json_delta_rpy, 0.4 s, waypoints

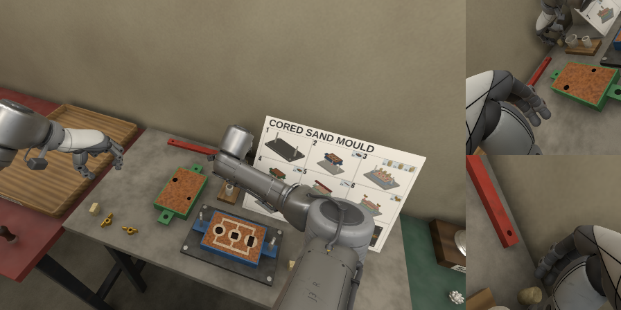R 790 -109 42, 14 -31 -94, 91 41 0, 33, tips 15 26 134, 26 75 136, 7 75 136, -11 44 71. L 502 204 167, 0 0 -100, -87 50 0, 48, tips 13 -19 134, 26 -83 136, 7 -83 135, -11 -44 71. Base. Camera 198 -219 707, 66 17 -73, 32 -94 7

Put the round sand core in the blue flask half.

{"right": {"position": {"x": 1.1, "y": -4.1, "z": -10.7}, "rotation": {"roll": 0.1, "pitch": -0.1, "yaw": 0.1}, "grip": 0.12, "thumb": {"thumb_x": 1.7, "thumb_y": 10.4, "thumb_z": 0.8}, "index": {"index_x": 0.0, "index_y": -11.3, "index_z": 0.1}, "middle": {"middle_x": 0.0, "middle_y": -11.3, "middle_z": 0.1}, "ring": {"ring_x": 0.0, "ring_y": 0.1, "ring_z": 0.0}}, "left": {"position": {"x": -0.1, "y": -0.1, "z": 0.2}, "thumb": {"thumb_x": 0.2, "thumb_y": 0.4, "thumb_z": 0.0}, "index": {"index_x": 0.0, "index_y": -0.4, "index_z": 0.0}, "middle": {"middle_x": 0.0, "middle_y": 0.1, "middle_z": 0.0}, "ring": {"ring_x": 0.0, "ring_y": -0.2, "ring_z": -0.3}}, "base": {"forward": 0.0, "left": 0.1, "turn_left": 0.0}}
